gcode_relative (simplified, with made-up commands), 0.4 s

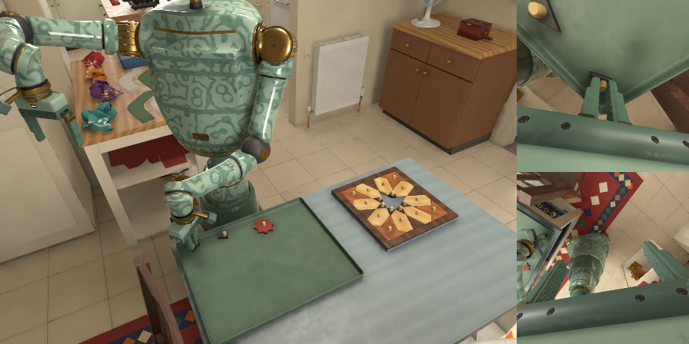R 424 -249 1201, 1 0 -100, 0 -100 0, 110. L 402 46 830, 0 0 -100, 98 -17 0, 11. Base. Camera 998 463 1670, -74 -23 -63, -26 96 -5

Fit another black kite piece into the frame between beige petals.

T2 G91 G1 X0.4 Y-0.1 Z1.8 A-0.1 B0.2 C0.0 S0.0
